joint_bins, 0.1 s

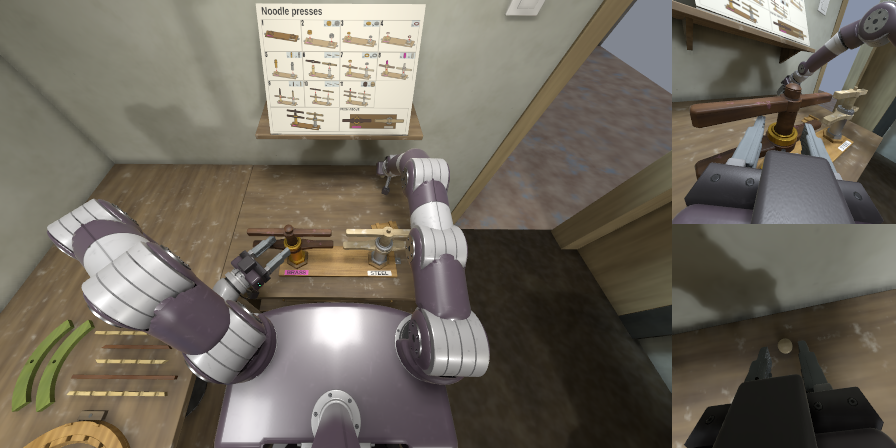R joints 1 76 -8 65 -3 7 3, 741 -207 48, 65 -2 -76, -3 -100 1, 40. L joints 54 35 49 125 -94 -86 -29, 317 166 165, 75 -66 -3, -66 -75 1, 52. Torso joints 652. Base. Head 0 57. Camera 12 1 755, 54 0 -84, 0 -100 0

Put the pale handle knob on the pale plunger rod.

128 135 127 119 129 132 127 108 128 128 128 128 128 128 128 142 128 128 128 128 128 128
